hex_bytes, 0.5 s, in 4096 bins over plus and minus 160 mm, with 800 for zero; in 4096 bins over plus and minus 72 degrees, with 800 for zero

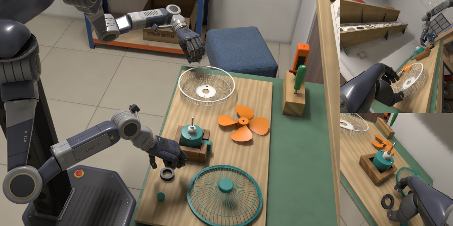R -11 979 791, 0 100 0, 99 0 13, 59, tips 14 10 124, 23 84 125, 6 84 125, -10 40 66, -22 39 60. L 89 960 1322, 28 76 -58, -32 64 69, 32, tips 15 -23 124, 21 -70 125, 4 -71 125, -12 -71 122, -27 -73 109. Base. Camera 1052, 0 69 72, 100 0 0

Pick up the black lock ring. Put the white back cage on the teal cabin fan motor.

7F98039E58027FE7F2A118068AA8088017618058017608088008008008008008008008ABA23800800800C507FD7CC7FF80083C7FF80083B7FF8008397FF7FF845801800800800
